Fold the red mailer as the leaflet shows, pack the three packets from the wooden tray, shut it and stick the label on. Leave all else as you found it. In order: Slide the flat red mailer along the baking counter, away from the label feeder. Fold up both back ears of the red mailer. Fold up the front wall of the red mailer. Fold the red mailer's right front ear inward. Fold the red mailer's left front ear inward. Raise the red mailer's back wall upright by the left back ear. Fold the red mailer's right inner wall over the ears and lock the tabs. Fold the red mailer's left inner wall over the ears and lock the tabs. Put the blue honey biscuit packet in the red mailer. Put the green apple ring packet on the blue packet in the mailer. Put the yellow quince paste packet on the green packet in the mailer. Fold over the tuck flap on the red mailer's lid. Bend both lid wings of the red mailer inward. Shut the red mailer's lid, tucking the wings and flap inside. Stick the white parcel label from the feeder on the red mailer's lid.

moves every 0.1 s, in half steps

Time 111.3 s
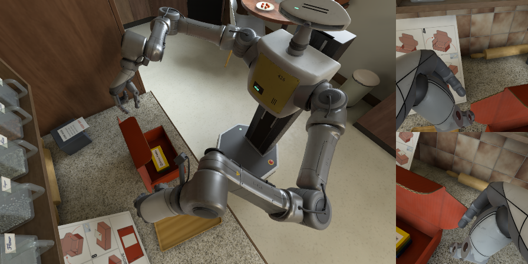C558 R431637364520591465417497444016t515528634i517573636m507547580r489543571e466614481 L465633282469583546583500556015t515472634i516428635m507453580r490457571e579637272

R427474474475526478500
R453482483481518487500
R481490493
hold
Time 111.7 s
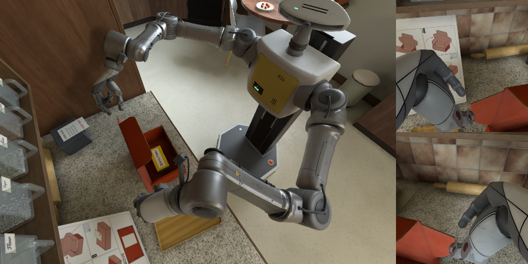C558 R420633360525583451410501456016t515528634i517573636m507547580r489543571e465616476 L465633282469583546583500556015t515472634i516428635m507453580r490457571e579637272

hold
hold
R502500499
hold
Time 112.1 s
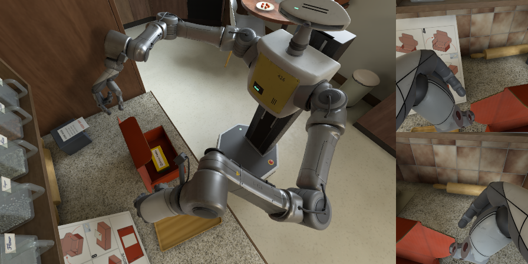C558 R420633359525583450410500456016t515528634i517573636m507547580r489543571e465616476 L465633282469583546583500556015t515472634i516428635m507453580r490457571e579637272

R501500498 L501498502
L501498504
R504498499
hold
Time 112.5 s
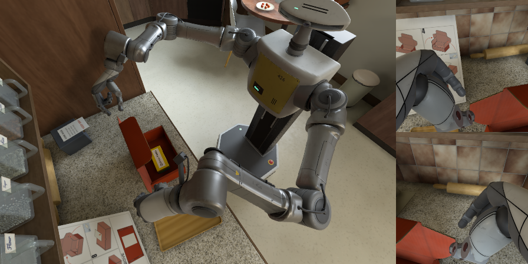C558 R420633359525583450410500456016t515528634i517573636m507547580r489543571e465616476 L464633283469583546583500556015t515472634i516428635m507453580r490457571e579637273

hold
hold
R502500501 L504500499
Re499494496 Le499498502
Re499490498 L502500501e501494502
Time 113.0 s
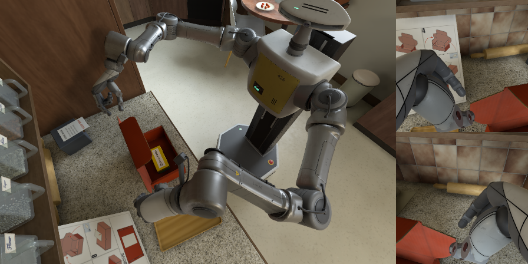C558 R420633359525583450410500456016t515528634i517573636m507547580r489543571e465616476 L465633283469583546583500556015t515472634i516428635m507453580r490457571e579637272

Re498486499 Le501490502
Re498488499 Le502490501
R502498499e498484499 Le503486503
Re498484499 Le503488503
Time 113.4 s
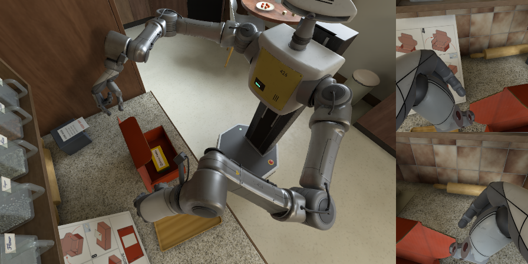C558 R420633359525583450410500456016t515528634i517573636m507547580r489543571e465612477 L464633283469583546583500556015t515472634i516428635m507453580r490457571e581635272

Re498482499 Le503486503
Re499484498 Le503486503
Re499486496 Le503486503
Re499486496 Le501486504
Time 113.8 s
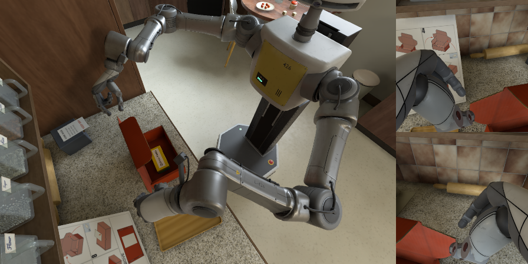C558 R420633359525583450410500456016t515528634i517573636m507547580r489543571e465608478 L465633283469583546583500556015t515472634i516428635m507453580r490457571e582632272

Re499486496 L502498501e502486506
R502496501e499486496 Le502486506
Re498490494 L502496501
hold
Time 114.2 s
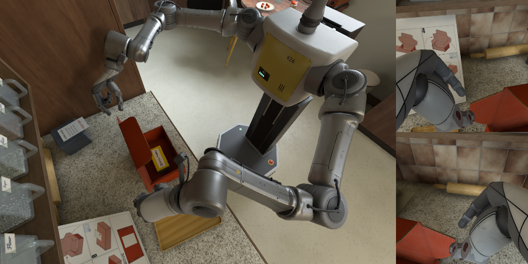C558 R420633359525583450410500456016t515528634i517573636m507547580r489543571e465605478 L465633283469583546583500556015t515472634i516428635m507453580r490457571e584629273

hold
hold
hold
hold
hold
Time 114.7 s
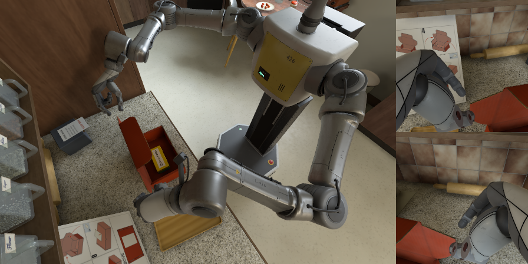C558 R420633359525583450410500456016t515528634i517573636m507547580r489543571e465605478 L464633283469583546583500556015t515472634i516428635m507453580r490457571e584629273

R504498499e497536484
R504498499e500572479
Re501590468
Re505594461 L502500501
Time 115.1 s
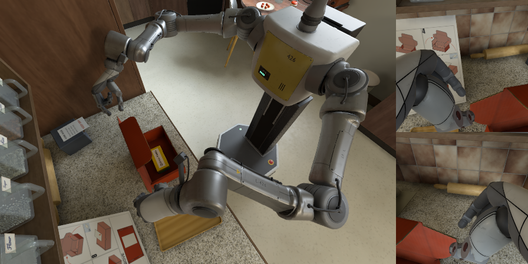C558 R420633359525583450410500456016t515528634i517573636m507547580r489543571e465616476 L464633283469583546583500556015t515472634i516428635m507453580r490457571e584628273

R502498499e508594452
Re514594442
Re517588432
Re521582425
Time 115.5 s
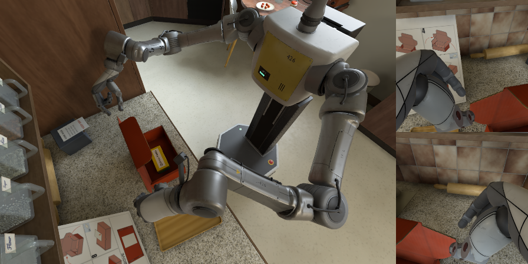C558 R420633359525583450410500456016t515528634i517573636m507547580r489543571e468635465 L464633283469583546583500556015t515472634i516428635m507453580r490457571e584629273

Re525574417
R504498499e529568410
Re533556402
Re536546399
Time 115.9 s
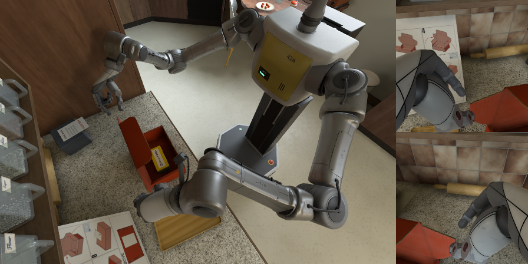C558 R420633359525583449410500456016t515528634i517573636m507547580r489543571e474649448 L464633283469583546583500556015t515472634i516428635m507453580r490457571e584629273

R504498499e532532411
Re517514447
hold
hold
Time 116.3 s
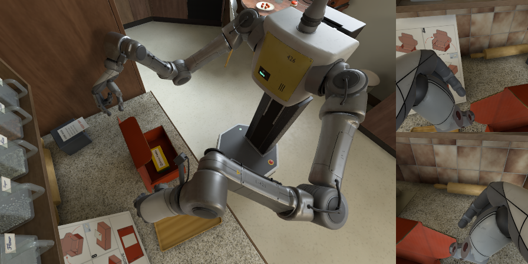C558 R420633359525583450410500456016t515528634i517573636m507547580r489543571e478654437 L465633282469583546583500556015t515472634i516428635m507453580r490457571e584629273

hold
R502498499i499498500 L501500502t500499500i500501500
R499506498t501504500i500495500 L494506500t501496500i500504500
R498516494498502501500t501505500i500493500 L486516502502502501500t501495500i500505500
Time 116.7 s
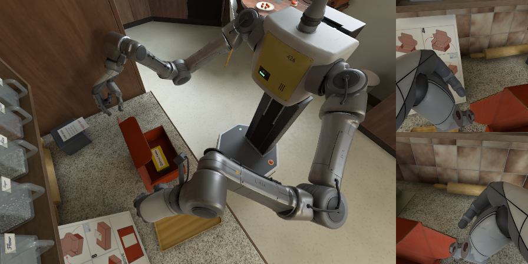C558 R420634359525583450410500456014t515529634i516571636m507547580r489543571e478654437 L464634282469583546583500556013t515470634i516429636m507453580r490457571e583629273

R507532483t501505500i501493500 L481530518t501495500i501505500
R517542474t501505500i501493500 L482542531t501496500i501505500
R516528478t501504500i501493500 L491530526t501496500i501505500
R508510493t501504500i501493499 L499510511t500496500i500505500
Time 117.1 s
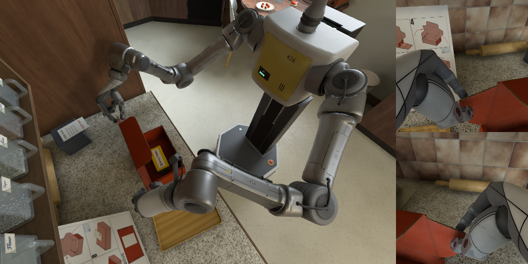C558 R422641354524583449410500457003t516536634i517562636m507547580r489543571e481659436 L460641286469582547583500555004t516464634i517436636m507453580r490457571e581633276

R504498501t501504500i501493499 Lt500496500i500505500
Rt501504500 Lt500496500i500505500
Rt501505500i500497500 L502498501t501496500i501506500
Rt500501500i500499500 Lt501496500
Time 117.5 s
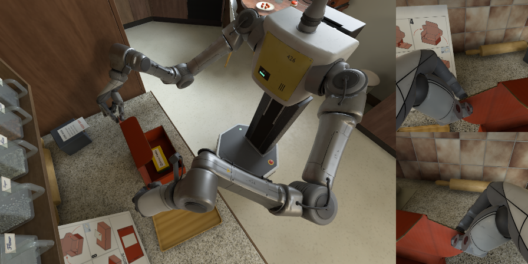C558 R422641354524583449410500457000t517540635i518557636m507547580r489543571e482659436 L460641287469582547583500555000t517460634i518441636m507453580r490457571e581633276

Rt501505498i501494498m500500499r500500499 Lt501496500
Rt501510496i502488495m500500497r500500497 Lt500496499i501507498r500500499
Rt501515494i502488494m500500496 Lt501491497i502512496m500500497r500500497
R507498502500506500500t502517494i502490495r500500497 L506500505500494500500t501486495i502516494r500500497
